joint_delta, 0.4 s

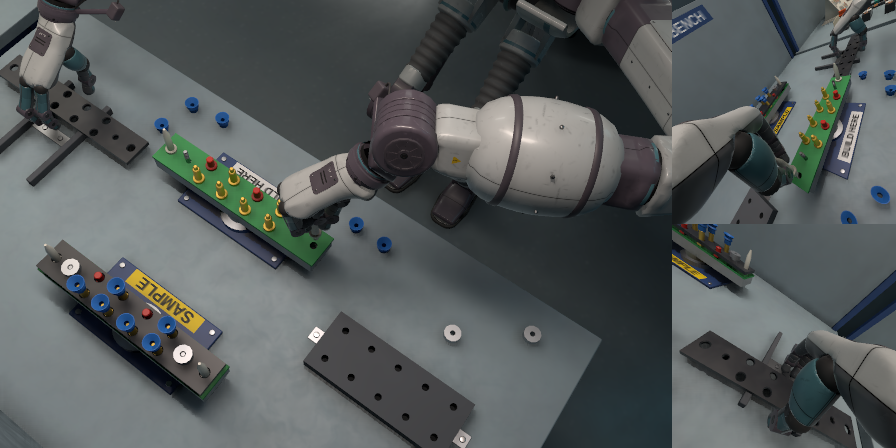R joints 95 66 -45 104 63 -75 29, 791 -416 37, 0 0 -100, 100 5 0, 71, tips 22 12 154, 30 104 155, 6 104 155. L joints 146 53 -96 113 87 -61 28, 737 124 140, 1 2 -100, -81 59 0, 0, tips 21 -43 152, 24 -70 155, 9 -55 79. Torso joints 268. Base. Camera 1088 429 1058, -36 -27 -89, -63 78 2

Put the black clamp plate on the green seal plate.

R495501500501497505501477t500513500i500490500m500489500 L504493490524426470640501t503487496i502513495m500500500 B500500500
